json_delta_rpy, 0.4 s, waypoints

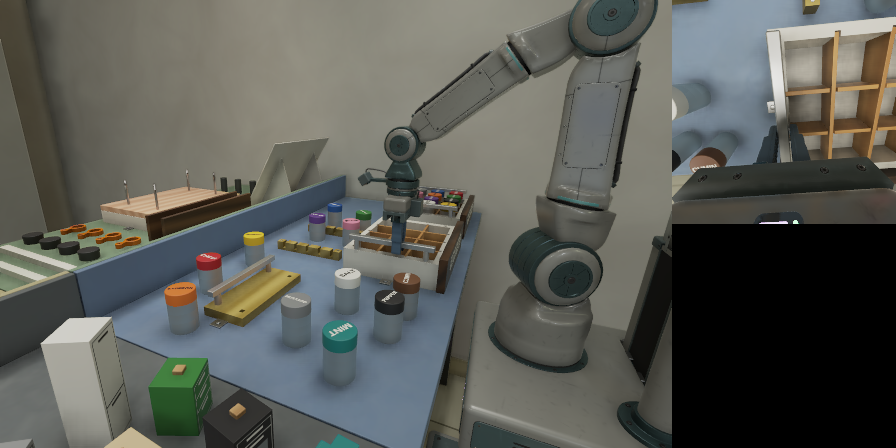R 347 -49 84, 0 0 -100, -1 -100 0, 16. Base. Camera 181 673 363, 38 -87 -30, -91 -41 2

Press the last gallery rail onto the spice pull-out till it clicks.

{"arm": {"position": {"x": 0.0, "y": -0.9, "z": 1.9}, "rotation": {"roll": 0.0, "pitch": 0.0, "yaw": -0.5}, "grip": 0.24}, "base": {"forward": -0.1, "left": 0.0, "turn_left": 0.0}}
